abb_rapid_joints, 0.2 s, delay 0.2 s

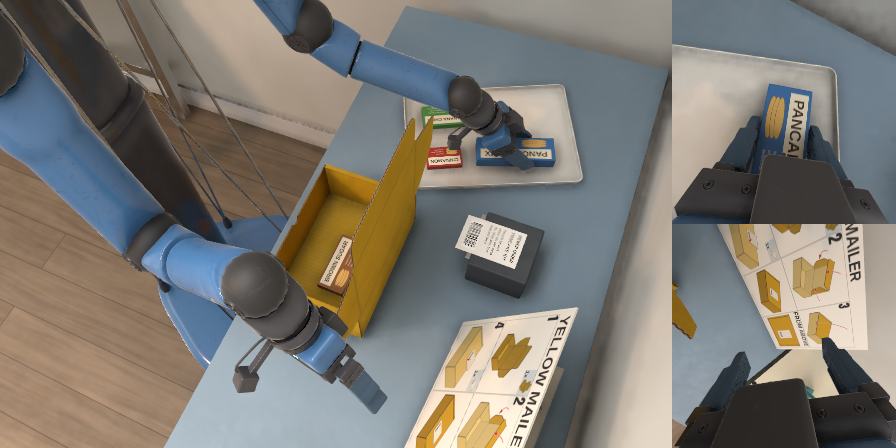R joints 12 14 117 0 -100 -87, 572 -319 298, 51 -10 -85, 82 -23 52, 94. L joints 8 20 54 -13 -35 20, 664 328 25, 61 22 -77, 34 -94 0, 62. Torso joints 845. Base. Camera 711 -477 1123, -27 40 -88, 90 42 -10
T_ROB_R: MoveAbsJ [12.0,14.0,117.5,0.2,-100.0,-87.0], vmax, fine, tool0;
T_ROB_R: g_MoveTo 94.0;
T_ROB_L: MoveAbsJ [8.1,20.1,53.5,-13.1,-34.8,20.0], vmax, fine, tool0;
T_ROB_L: g_MoveTo 61.5;
Set_torso [845.0];
Set_base [0.0,0.0,0.0];

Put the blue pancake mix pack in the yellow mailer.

T_ROB_R: MoveAbsJ [12.1,13.9,117.8,0.3,-100.1,-87.0], vmax, fine, tool0;
T_ROB_L: MoveAbsJ [7.8,15.6,64.6,-11.1,-40.9,16.2], vmax, fine, tool0;
T_ROB_L: g_MoveTo 46.9;
Set_base [0.1,0.0,0.0];
